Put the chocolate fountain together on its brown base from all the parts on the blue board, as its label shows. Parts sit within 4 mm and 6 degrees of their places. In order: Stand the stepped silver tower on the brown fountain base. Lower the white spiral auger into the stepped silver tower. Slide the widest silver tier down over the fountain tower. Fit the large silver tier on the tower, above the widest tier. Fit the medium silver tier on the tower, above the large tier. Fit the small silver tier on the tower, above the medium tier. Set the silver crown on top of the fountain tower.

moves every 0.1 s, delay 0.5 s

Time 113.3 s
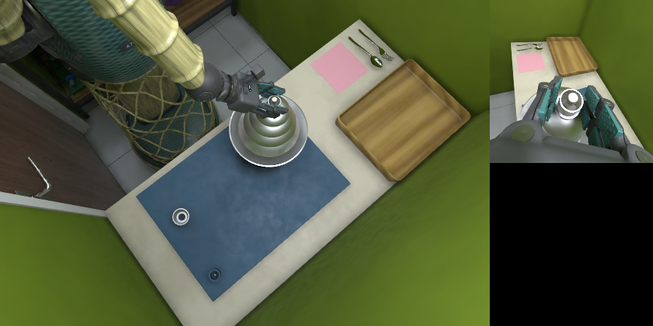C577 R518689334575565509513499401043e425541333

hold
hold
hold
R499500500
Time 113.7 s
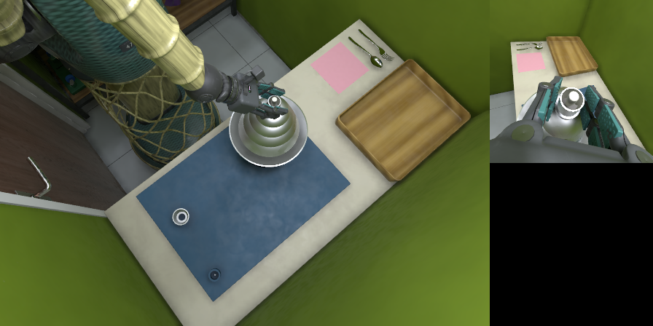C577 R518689334575565509513499401043e426541332

R495498500
R488496499
R479495498
R473494497
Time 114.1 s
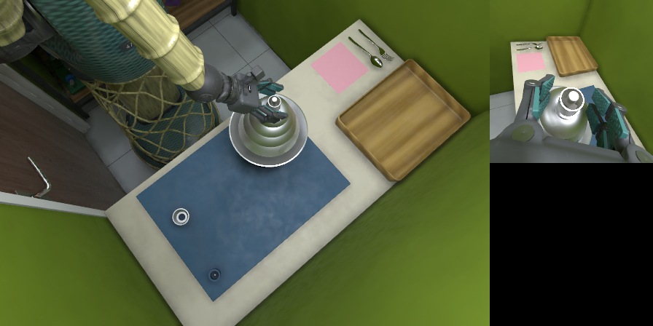C577 R518689334575565509513499401068e426541332

R473498492500501500500
R475504486500501500512e491498487
R477514477500502501500e498505479
R477521468500503501500e504511474
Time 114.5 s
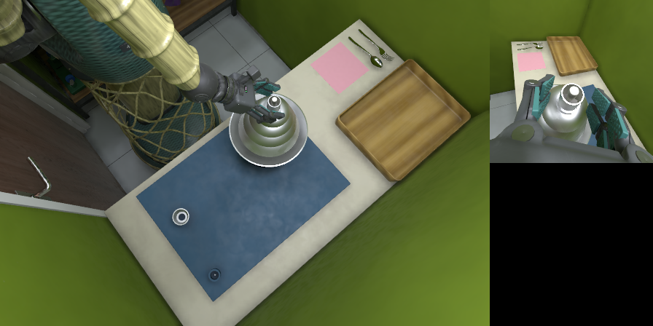C577 R513688333575565509513499401068e422539332

R477527465500504501500e509516471
R477529463500505501500e511519469
R477531464500505501500e512521470
R476532465499505501500e513523470
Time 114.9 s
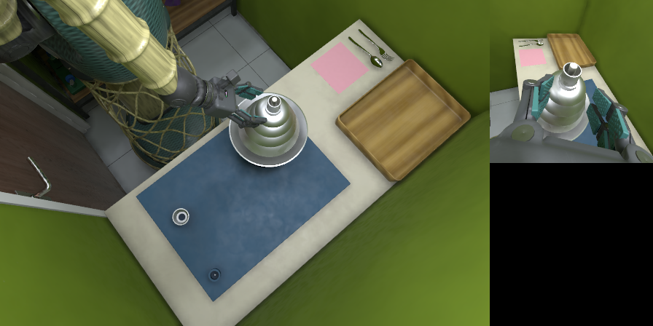C577 R502690327575565508511499401081e418538326

R474532466499506501500
R473532467500506501500
R472532469500506501500
R471532470499507501500
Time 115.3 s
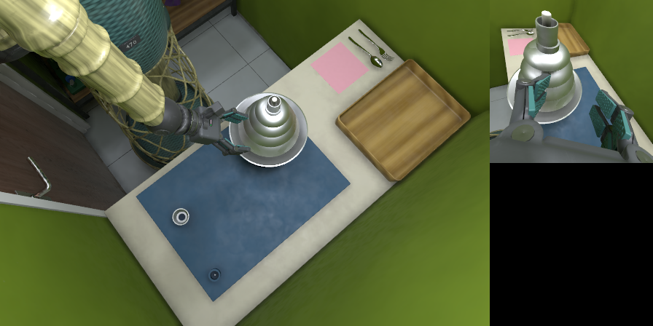C577 R492702311575566504505500400080e422546312

R469532471499507500500
R467532473500507500500
R465531473500508501500
R464530474499508501500
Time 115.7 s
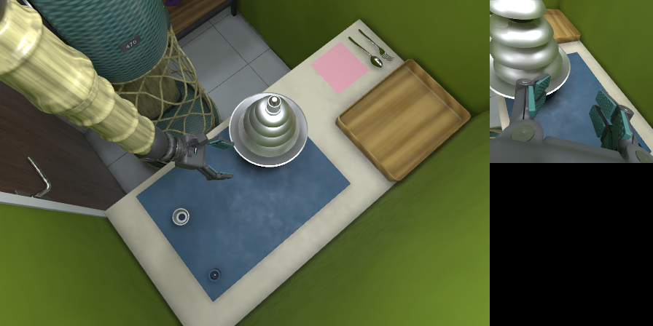C577 R480716296574567498497500400080e426558298

R463530477499508500500
R463530478500508500500
R462529478500508500500
R462528479500508500500
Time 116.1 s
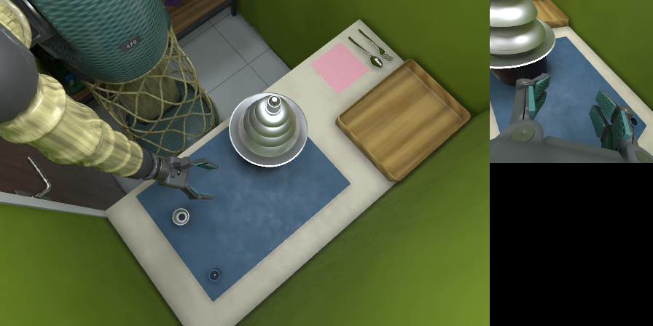C577 R466730283574567490487500401080e428571283

R467524482500507500500
R473520486499506500500
R481514491499504501500
R487509494500503501500
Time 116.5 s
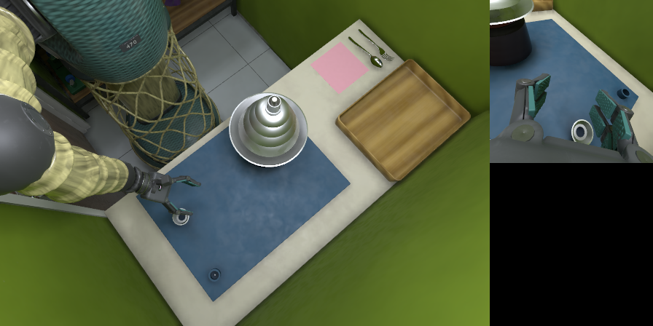C577 R452742274572567482477499403080e426583271

R493505497500502500500
R496503498
hold
hold
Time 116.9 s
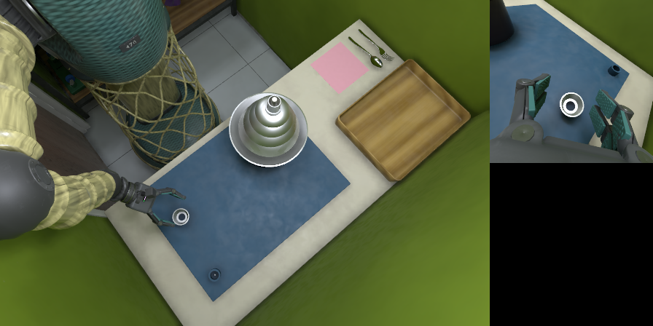C577 R439752267571566475468499405080e420596259

hold
hold
R504504499
R508510497500500500488
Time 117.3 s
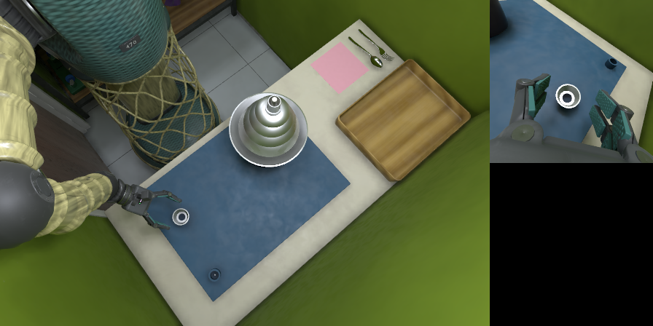C577 R436754265570566474466499406080e418600256

R513517496
R516520495
R514517494
R510512496
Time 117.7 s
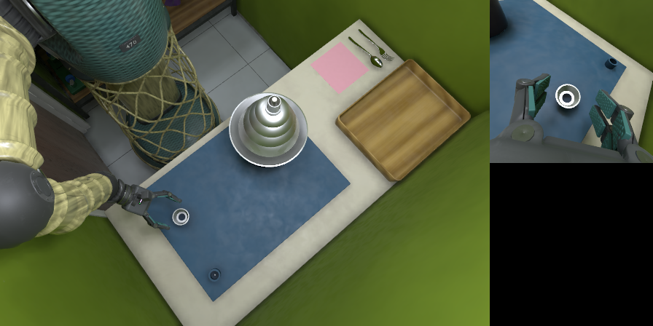C577 R436755265570566474466499406080e419600256

R506507498
R503504499
hold
hold
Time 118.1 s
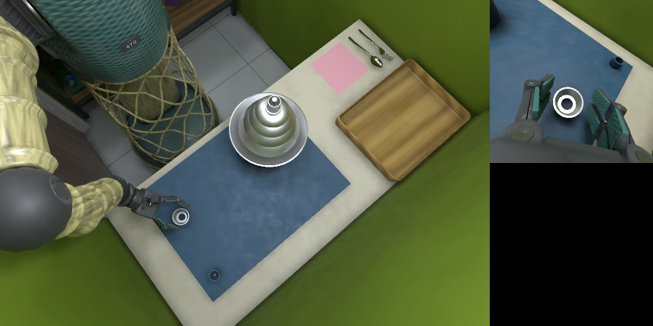C577 R442762262570566474466499406068e422607255

R500499501500500500474
hold
hold
hold
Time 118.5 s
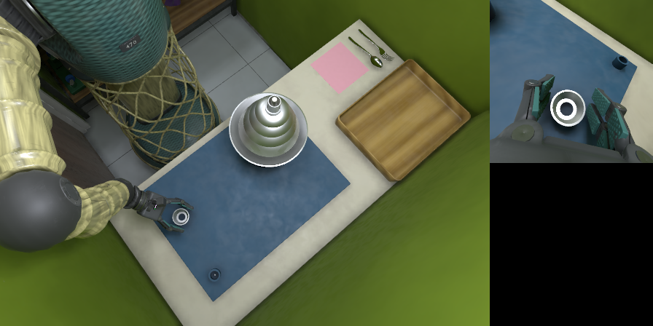C577 R444764262570566474466499406068e423609255

hold
R500496500
R500491500
R500486500
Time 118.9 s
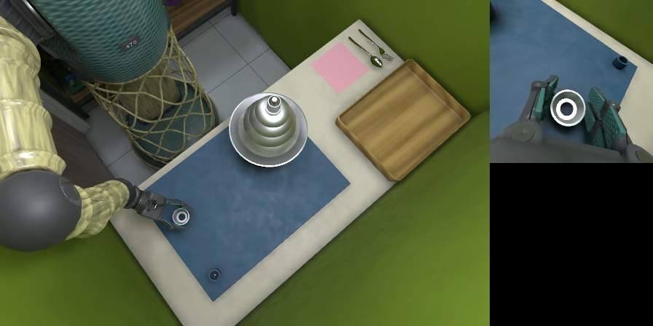C577 R444764262570566474466499406056e423609255

R500482500e500481508
R500484501e501483508
R500488501e499487505
R501494500e498493502
Re498497500
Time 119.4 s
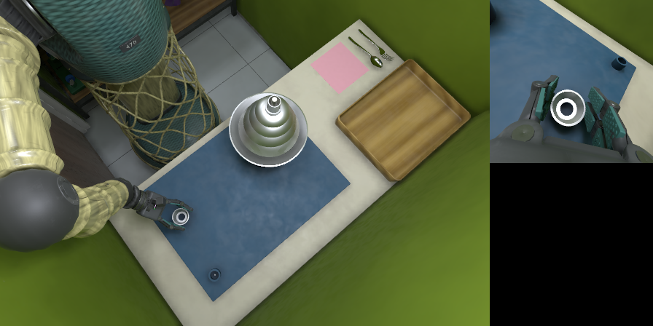C577 R444762262570566474466499406056e422605256

hold
hold
R503495503
R508489506500499500500
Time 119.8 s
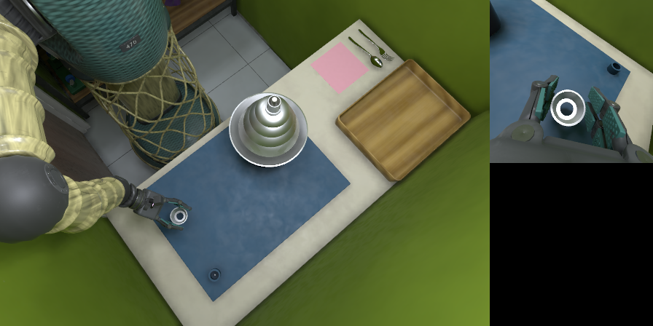C577 R444756262570566474466499406056e422600258

R514482509500498500500
R519476513500497500500
R525469516500496500500
R529464519500495500500
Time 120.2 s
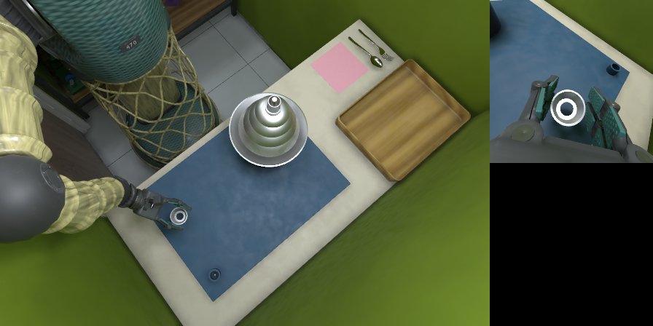C577 R444756262570566474466499406056e422599259

R531461521500494500500
R531461521500494500500
R531461521500495500500
R530461521500495500500
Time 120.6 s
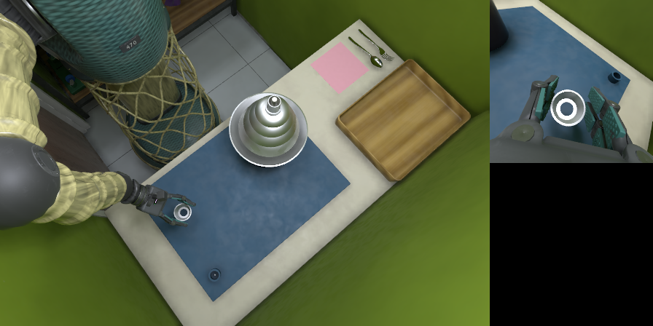C577 R450749266571566475468499405056e423592264

R530461523501495499500
R529461524501495499500
R528461524500495500500
R528461525500494500500
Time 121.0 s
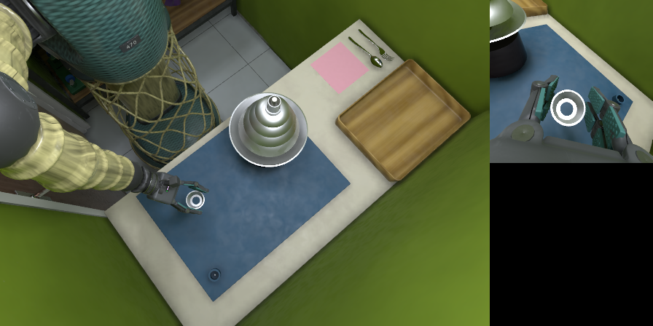C577 R464730276572567481476499403056e425569283

R528462526500495499500
R527461526500495499500
R526461526501495500500
R525461527501496500500
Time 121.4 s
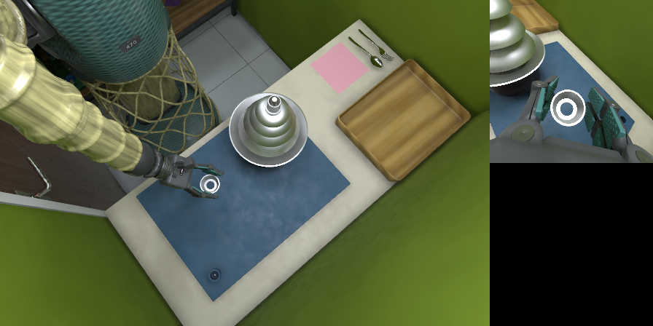C577 R475715285573567486482499402056e422557295

R525462528500496499500e478479524
R526462529500495499500
R526464530500496500500
R526466532501496500500
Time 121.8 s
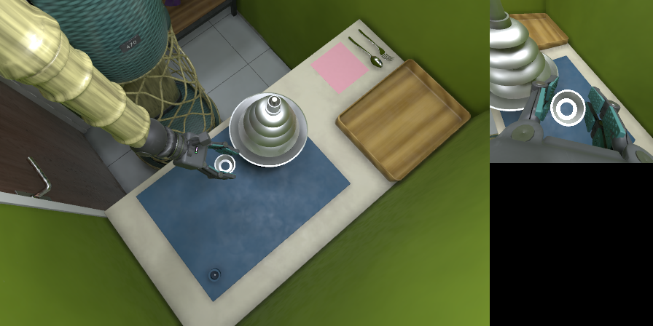C577 R487699296574566491489499401056e416543311

R529470535501495499500
R530475535500495499500
R528483532500496500500
R525491530501497500500e509501511
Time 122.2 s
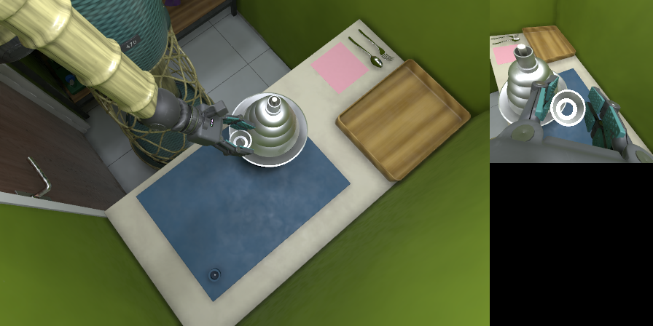C577 R498682308575566496495499400056e406534323

R519500522501497499500e513504507
R512507514500498499500e516505506
R506512507
R502513502
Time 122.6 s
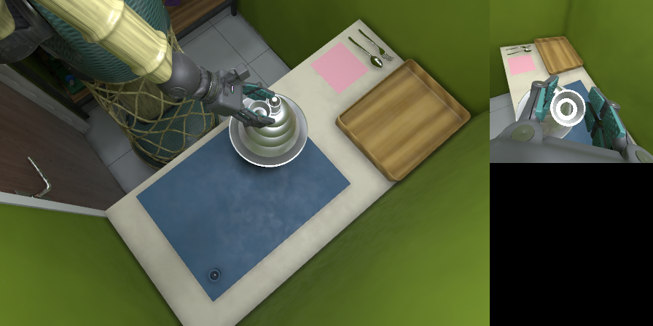C577 R510669323575566500501499400056e402529333

R500510500
R500505500
hold
R499500500
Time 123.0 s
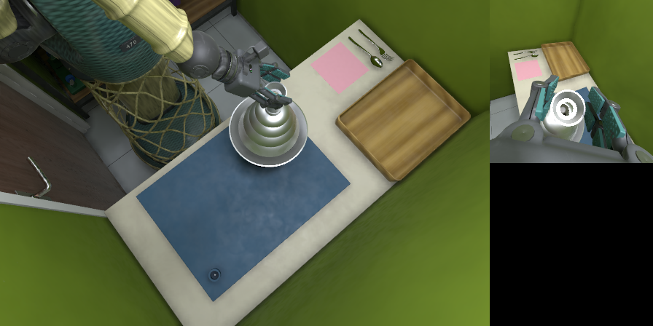C577 R518668334575566504505500400056e407530338

hold
hold
hold
R500501500
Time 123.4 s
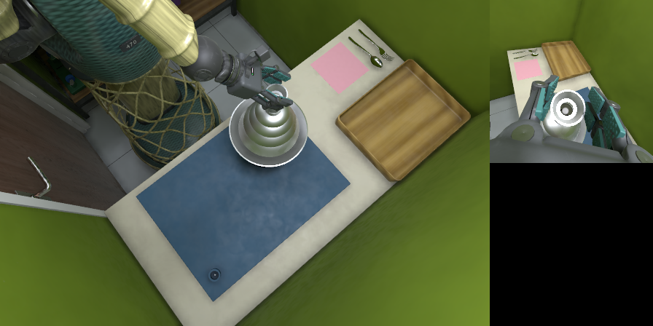C577 R519672334575566504505500400056e411532339

R500502500
R500504500
R499504500
R499504500
R500504500
R500504501
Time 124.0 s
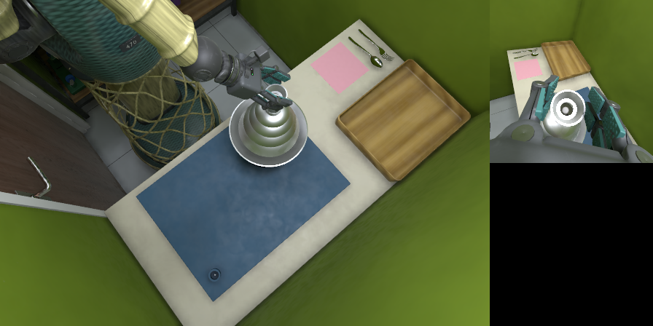C577 R519673334575566504505500400056e412532339

R500505500
R500505500
R500504500
R500502500
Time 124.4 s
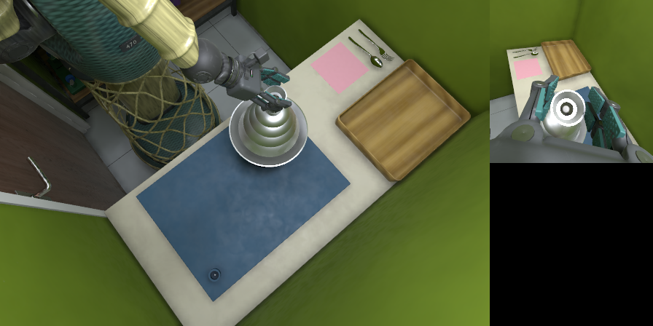C577 R519674334575566504505500400056e413533339

hold
hold
R500500501500500500525
hold
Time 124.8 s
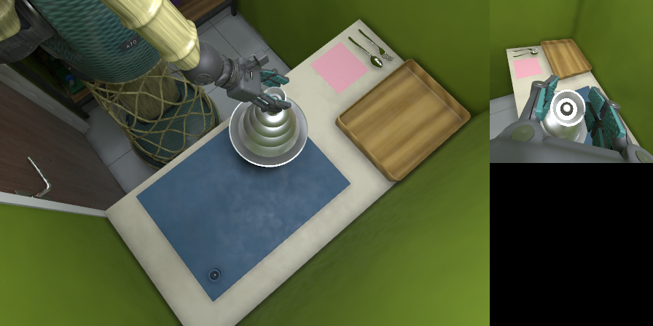C577 R519676334575566504505500400056e415534340

R500500500
hold
R500499500500500500519
R497495500
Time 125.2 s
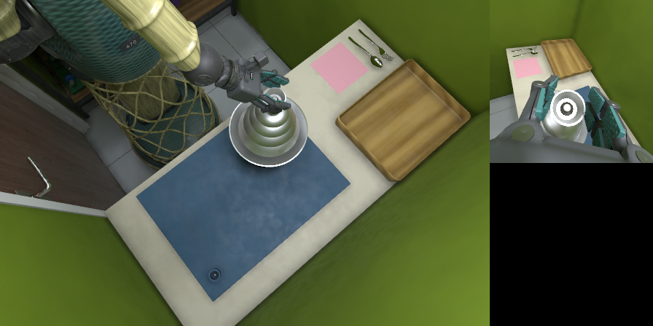C577 R519677334575566504505500400057e416534340

R493489500
R483483500
R474480500
R466479499
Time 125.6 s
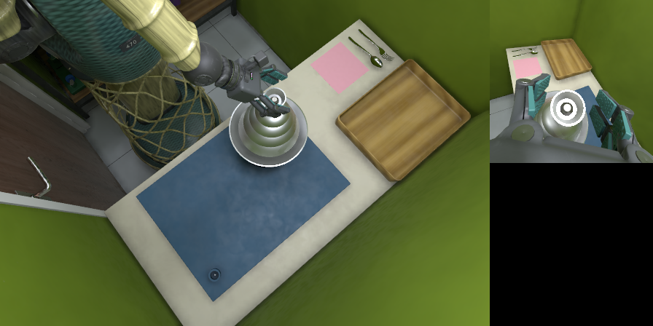C577 R519677334575566504505500400092e416534340

R463480499
R464481499e452487491
R467483500e455490491
R475487499e465493494
